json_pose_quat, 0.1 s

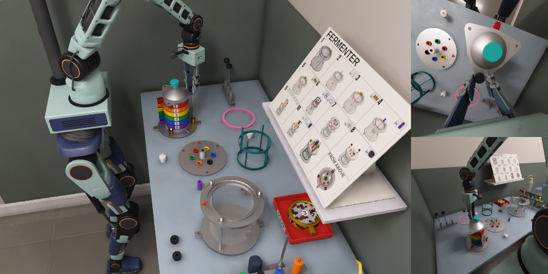R 434 63 206, -2 -1 -100, -55 84 1, 25. Base. Camera 235 -1204 1065, 15 73 -67, 98 -20 0
{"arm": {"position": [0.434, 0.063, 0.206], "rotation": [0.010, 0.287, -0.958, 0.000], "gripper": 0.025}, "base": [0.000, 0.000, 0.000]}

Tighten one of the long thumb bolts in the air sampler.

{"arm": {"position": [0.438, 0.064, 0.207], "rotation": [0.002, 0.029, -1.000, 0.001], "gripper": 0.000}}
